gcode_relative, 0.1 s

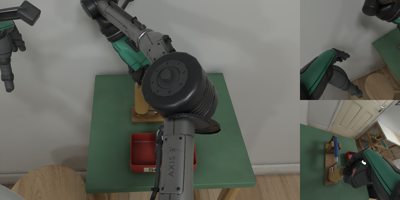R 595 -261 157, 0 1 -100, -60 -80 0, 22, tips 15 27 124, 24 65 126, 6 63 125, -11 42 56, -22 41 51. L 522 7 295, 0 0 -100, -100 0 0, 96, tips 15 12 123, 21 -106 124, 4 -106 125, -13 -107 122, -28 -104 102. Base. Camera 47 -195 708, 65 -11 -75, -13 -99 3

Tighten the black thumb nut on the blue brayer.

T1 G91 G1 X0.2 Y-0.9 Z0.2 A0.0 B0.0 C7.9 S23.3
T1 M100 (thumb) 0.1 -1.4 0.1
T1 M100 (index) 0.1 1.3 0.1
T1 M100 (middle) 0.0 1.7 0.1
